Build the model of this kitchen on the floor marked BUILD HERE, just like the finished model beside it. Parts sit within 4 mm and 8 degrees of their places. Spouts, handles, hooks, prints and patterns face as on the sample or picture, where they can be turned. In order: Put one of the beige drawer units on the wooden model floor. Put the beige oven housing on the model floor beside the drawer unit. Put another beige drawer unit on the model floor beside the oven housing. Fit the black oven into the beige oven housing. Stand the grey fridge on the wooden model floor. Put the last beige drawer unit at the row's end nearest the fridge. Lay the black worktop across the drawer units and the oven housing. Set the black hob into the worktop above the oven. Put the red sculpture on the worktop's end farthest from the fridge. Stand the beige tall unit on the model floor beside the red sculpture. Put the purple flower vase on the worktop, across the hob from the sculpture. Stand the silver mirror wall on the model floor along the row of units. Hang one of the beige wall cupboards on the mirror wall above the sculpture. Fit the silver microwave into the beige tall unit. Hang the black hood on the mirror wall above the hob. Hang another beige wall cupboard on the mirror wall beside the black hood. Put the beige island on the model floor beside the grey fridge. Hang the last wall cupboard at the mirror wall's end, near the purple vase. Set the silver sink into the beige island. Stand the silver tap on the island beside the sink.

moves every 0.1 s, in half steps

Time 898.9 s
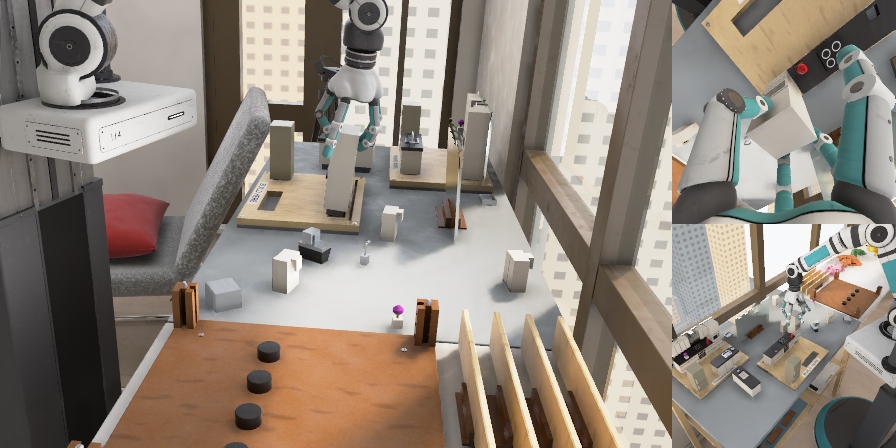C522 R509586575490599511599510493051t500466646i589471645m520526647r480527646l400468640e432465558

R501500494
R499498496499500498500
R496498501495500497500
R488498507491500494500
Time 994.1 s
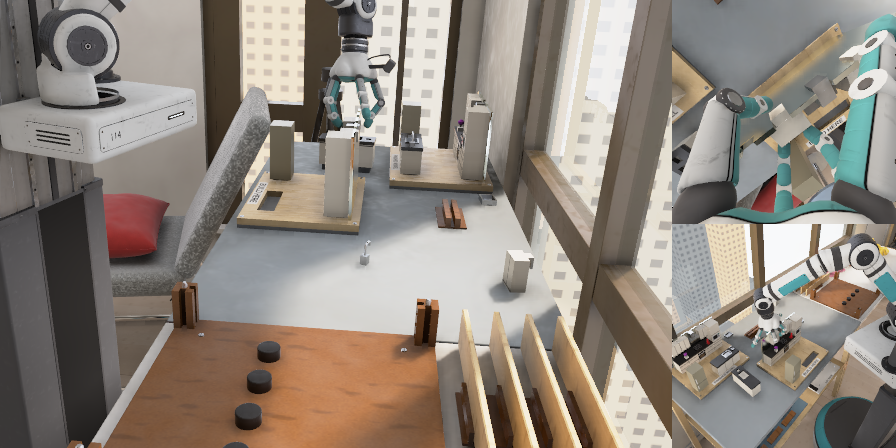C522 R512587620499596474400501507053t500465646i610464632m520528647r480528647l391465632e438476586

R498496500i503499497
R498488500
R498474501
R496456509502508499500
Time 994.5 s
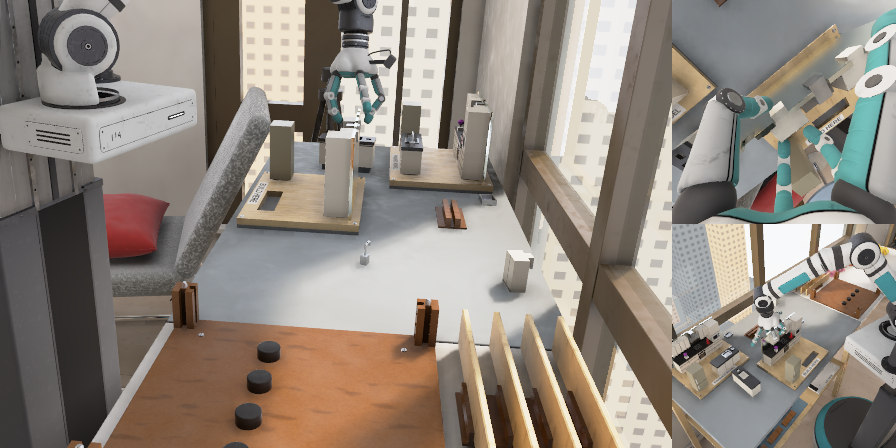C522 R512584620499597474400501507053t500465646i612463629m520528647r480528647l390465632e437476586

R497446522503518495500t500498500m502502500r498502500
R497454538504534491500t500494500m504504500r496505500
R497470555507546489500t500491500m506507500r495507500
R497480561509552488500t500491500m505507500r495507500
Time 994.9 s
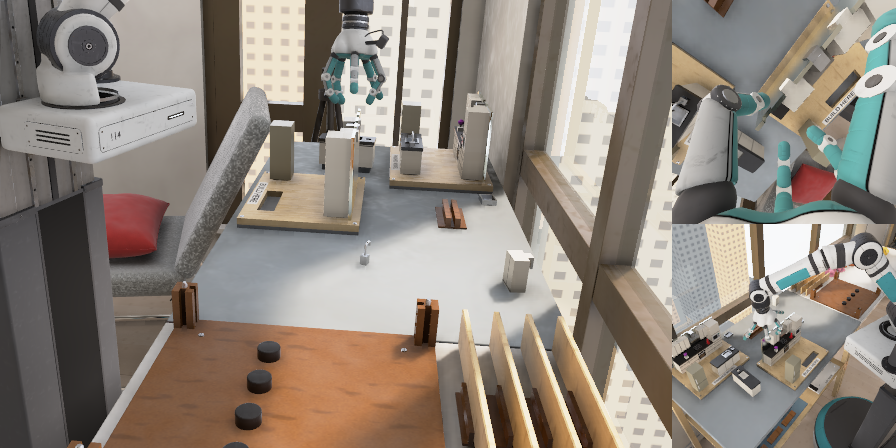C522 R512575630499598478406507535065t500459646i612463629m524533647r476533647l390465632e435475587

R497484561509554488500
R496492559509552490500
R497502561509552490500
R497512561508554492500
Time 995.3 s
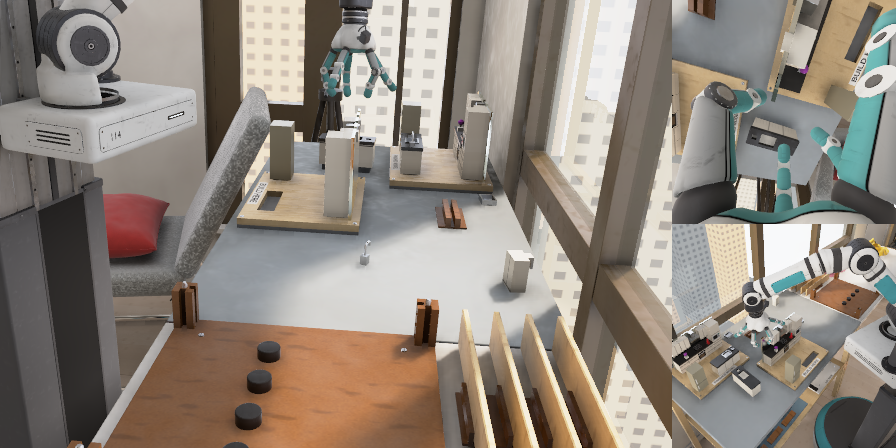C522 R512575644500599484429511569074t500454646i612463629m526536647r474536647l390465632e436478592

R497522561510554492500
R498534559510554492500
R497542561510552494500
R497552561510552494500
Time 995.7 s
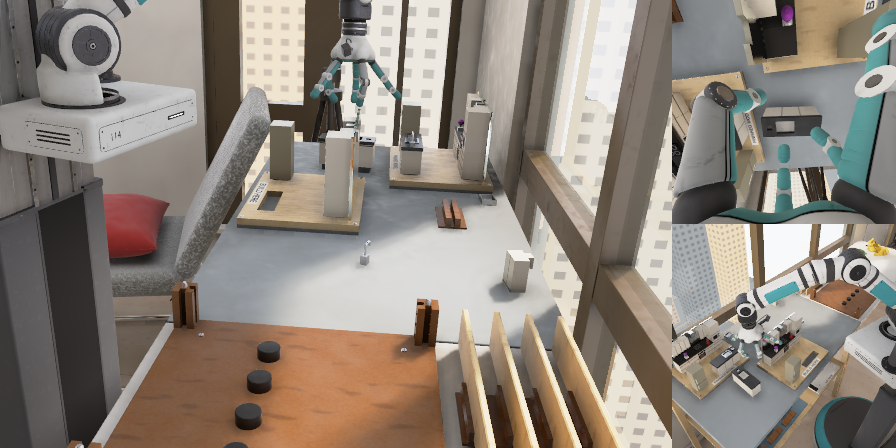C522 R512583658499600491462508592074t500454646i612463629m526537647r474536647l390465632e439485598

R498556559510554494500
R496558559509554496500
R498558559509552498500
R498554551509546498500
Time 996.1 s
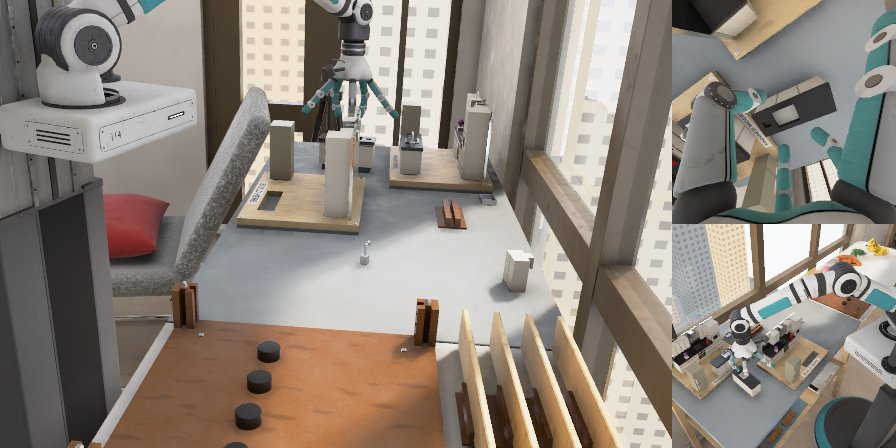C522 R512597671499600497501503600074t500454646i612463629m526537647r474536647l390465632e443496605

R496544540507538498500
R496532524504522499500
R498522510502508499500
R498510500
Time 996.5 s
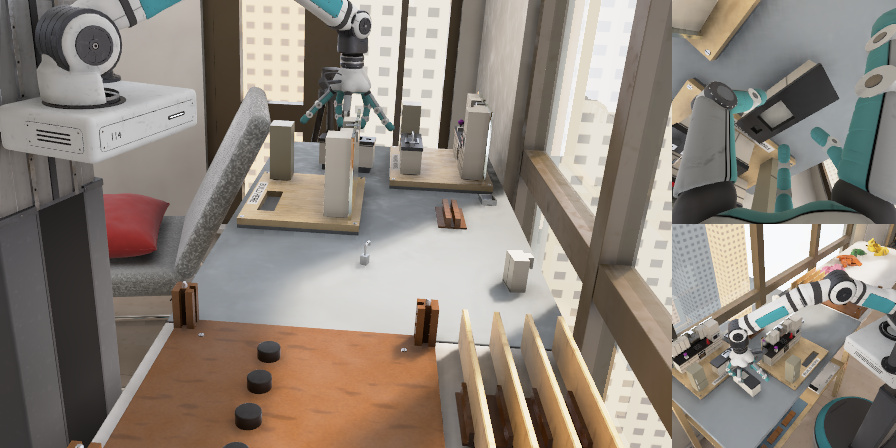C522 R512603676500600500516500599074t500454646i612463629m526537647r474536647l390465632e444502609

hold
R497496497502500500500
hold
R499498498
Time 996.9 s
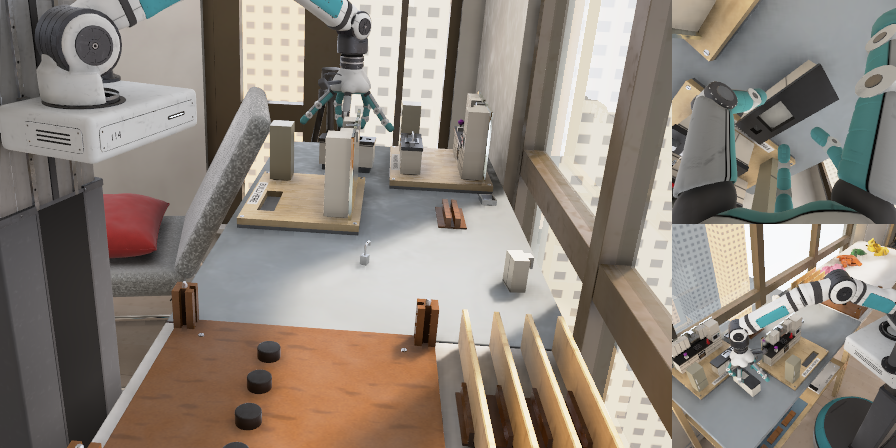C522 R512603676500600500516500599074t500454646i612463629m526537647r474536647l390465632e444502609

hold
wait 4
R496506499
R496518499
R496534501
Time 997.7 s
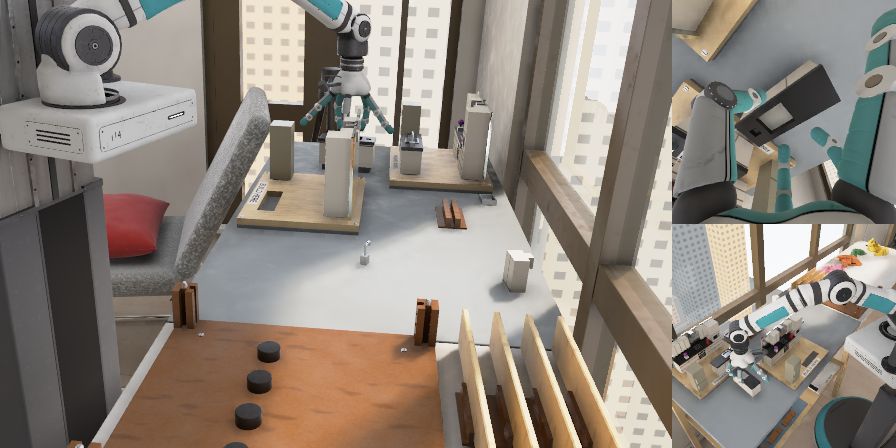C522 R512605676500600500516500599074t500454646i612463629m526537647r474536647l390465632e444503609

R498542501t500501501m499498500r502498500
R498536500t500504501m497496500r503496500
R498524500t500505500
Rt500502499m499499499r501498499l497499497
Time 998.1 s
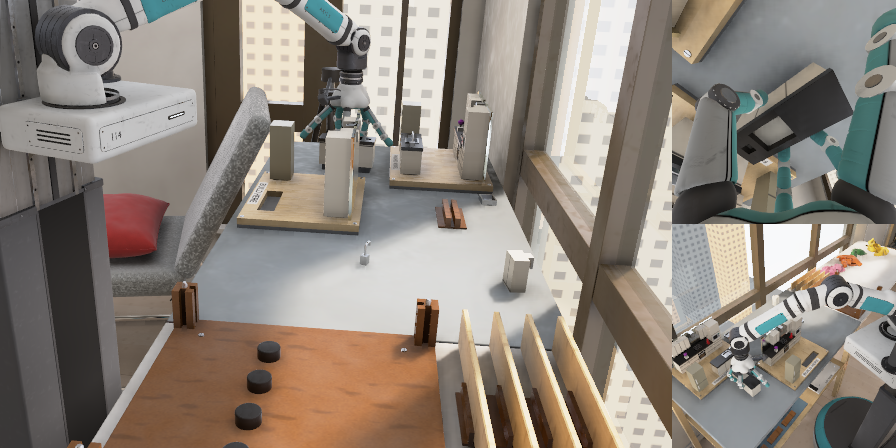C522 R512614676500600500516500599067t500457647i612463629m524534647r476533647l390465632e446507611

R496500499t500506498i498501502m497496499r503495498l498499498
Rt500503500i501500500m498498500r501498500l497499497
Rt500506500m497495500r503497500
Rt500503501m498497501r502498501
